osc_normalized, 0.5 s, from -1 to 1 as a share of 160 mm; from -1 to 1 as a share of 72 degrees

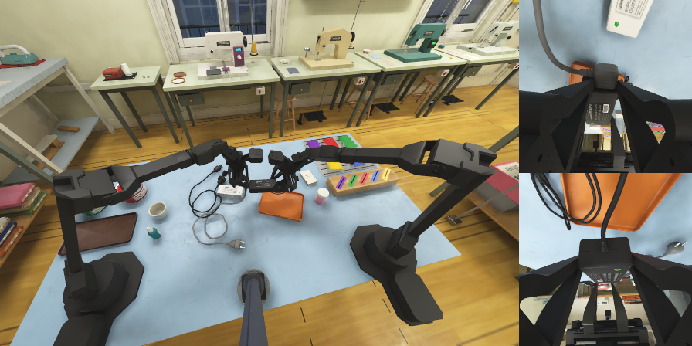R 331 -105 106, 3 62 -79, -100 8 2, 48. L 346 -7 115, -4 -37 -93, 100 -7 -1, 27. Camera -83 -9 665, 65 -7 -76, -11 -99 0

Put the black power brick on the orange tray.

[0.006, -0.033, -0.020, -0.009, 0.010, -0.039, -0.32, 0.011, 0.036, -0.013, 0.007, 0.003, 0.005, -0.08]
